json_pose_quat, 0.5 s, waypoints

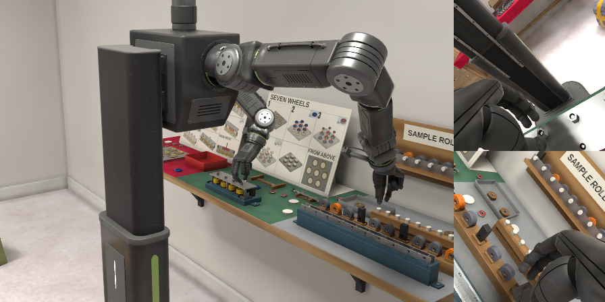R 401 -380 151, 0 0 -100, 96 29 0, 16, tips 12 25 104, 20 54 105, 5 54 106, -8 33 55, -18 33 50. L 345 128 79, 0 1 -100, 98 18 0, 18, tips 13 -24 104, 20 -55 105, 6 -55 105, -8 -34 54, -18 -33 47. Base. Camera -706 -1219 640, 57 78 -27, 81 -59 1
{"right": {"position": [0.401, -0.380, 0.151], "rotation": [0.001, 0.595, 0.804, -0.001], "gripper": 0.016, "thumb": [0.012, 0.025, 0.104], "index": [0.020, 0.054, 0.105], "middle": [0.005, 0.054, 0.106], "ring": [-0.008, 0.033, 0.055], "little": [-0.018, 0.033, 0.050]}, "left": {"position": [0.345, 0.128, 0.079], "rotation": [0.000, -0.641, -0.767, -0.003], "gripper": 0.018, "thumb": [0.013, -0.024, 0.104], "index": [0.020, -0.055, 0.105], "middle": [0.006, -0.055, 0.105], "ring": [-0.008, -0.034, 0.054], "little": [-0.018, -0.033, 0.047]}, "base": [0.000, 0.000, 0.000]}

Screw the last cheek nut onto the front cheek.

{"left": {"position": [0.345, 0.129, 0.079], "rotation": [0.001, -0.065, -0.998, -0.002], "middle": [0.006, -0.056, 0.105], "ring": [-0.008, -0.034, 0.055], "little": [-0.017, -0.033, 0.049]}}
